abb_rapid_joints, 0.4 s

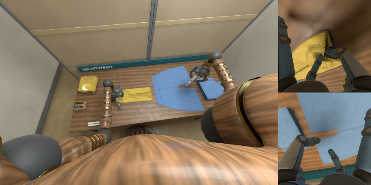R joints 88 53 -83 89 53 -96 -33, 547 -658 189, 0 0 -100, 87 49 0, 45, tips 0 -33 179, 146 0 157, 0 32 179, -146 0 158. L joints -34 3 29 96 10 -97 -84, 557 129 21, 0 -20 -98, 1 98 -20, 10, tips 0 15 178, 145 0 159, 0 -14 179, -145 0 159. Torso joints 545. Base. Camera 97 -14 969, 44 -7 -89, -16 -99 0
T_ROB_R: MoveAbsJ [88.0,53.0,-82.5,89.5,52.5,-95.6,-32.7], vmax, fine, tool0;
T_ROB_R: g_MoveTo 45.5;
T_ROB_R: Set_thumb [0.0,-32.7,179.1];
T_ROB_R: Set_index [146.1,0.0,157.2];
T_ROB_R: Set_middle [-0.1,32.4,178.7];
T_ROB_R: Set_ring [-145.5,0.0,157.8];
T_ROB_L: MoveAbsJ [-33.8,3.2,28.6,95.8,9.9,-97.5,-83.7], vmax, fine, tool0;
T_ROB_L: g_MoveTo 9.7;
T_ROB_L: Set_thumb [0.0,15.0,178.4];
T_ROB_L: Set_index [144.7,0.0,158.8];
T_ROB_L: Set_middle [-0.3,-14.2,178.9];
T_ROB_L: Set_ring [-144.9,0.0,158.6];
Set_torso [545.0];
Set_base [0.0,0.0,0.0];

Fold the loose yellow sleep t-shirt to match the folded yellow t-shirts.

T_ROB_R: g_MoveTo 46.0;
T_ROB_R: Set_thumb [0.0,-32.9,179.2];
T_ROB_R: Set_index [146.3,0.0,157.0];
T_ROB_R: Set_middle [-0.1,32.9,178.9];
T_ROB_R: Set_ring [-145.5,0.0,158.2];
T_ROB_L: MoveAbsJ [-34.0,3.2,28.4,95.5,10.2,-97.1,-83.3], vmax, fine, tool0;
T_ROB_L: g_MoveTo 0.0;
T_ROB_L: Set_thumb [0.0,-8.7,160.5];
T_ROB_L: Set_index [132.7,0.0,168.4];
T_ROB_L: Set_middle [-0.3,28.5,147.1];
T_ROB_L: Set_ring [-134.0,0.0,167.3];
Set_base [0.1,0.2,0.0];
